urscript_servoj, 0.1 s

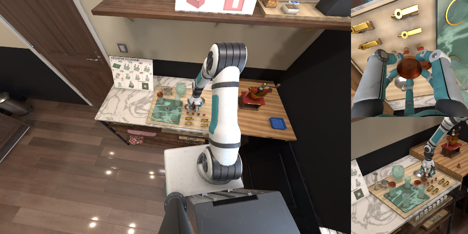R joints 5 43 107 0 29 -11, 563 -47 972, 0 0 -100, 99 10 0, 53, tips 0 -35 147, 33 -11 145, 20 28 146, -20 28 146, -33 -10 146. Torso joints 862. Base. Camera 10 178 1791, 50 -6 -86, -13 -99 0
servoj([0.0925, 0.7574, 1.8758, -0.0069, 0.5014, -0.1896])
rq_move(170)
set_thumb([0.000, -0.035, 0.147])
set_index([0.033, -0.011, 0.145])
set_middle([0.020, 0.028, 0.146])
set_ring([-0.020, 0.028, 0.146])
set_little([-0.033, -0.010, 0.146])
set_torso([0.862])
set_base([0.000, 0.000, 0.0000])

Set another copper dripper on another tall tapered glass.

servoj([-0.0024, 0.6915, 1.9342, 0.0017, 0.5134, -0.1025])
rq_move(193)
set_thumb([0.000, -0.023, 0.142])
set_index([0.021, -0.007, 0.141])
set_middle([0.010, 0.014, 0.140])
set_ring([-0.011, 0.015, 0.140])
set_little([-0.019, -0.006, 0.141])
set_base([0.000, 0.000, 0.0001])
